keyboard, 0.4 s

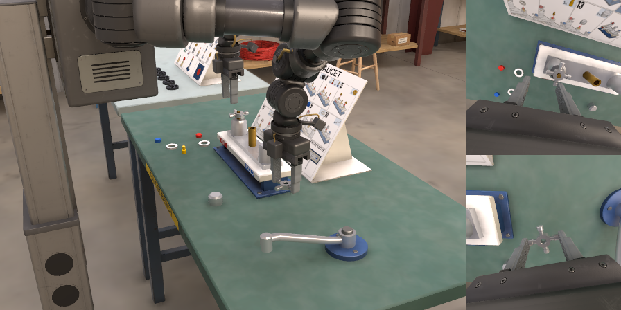R 110 562 1064, 1 100 1, 58 0 -81, 57. L -20 469 1430, 0 100 0, 37 0 -93, 51. Base. Camera 1505, -1 42 91, 100 2 0

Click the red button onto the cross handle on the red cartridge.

R> a10 r71 w47 e7 x10 L> a58 f21 w67 x11
